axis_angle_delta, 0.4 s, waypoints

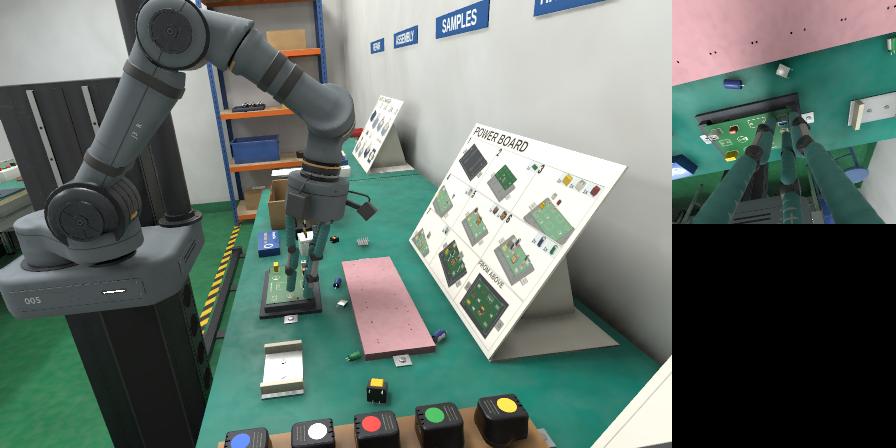R 149 419 43, 1 -24 -97, 87 49 -11, 24. Base. Camera 775 440 396, -93 7 -36, 10 99 -7

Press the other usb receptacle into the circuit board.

position: 0.7 2.7 1.7; rotation: 0.04 0.09 -1.00 5.6; gripper: 3.5
base: 0.0 0.0 0.0
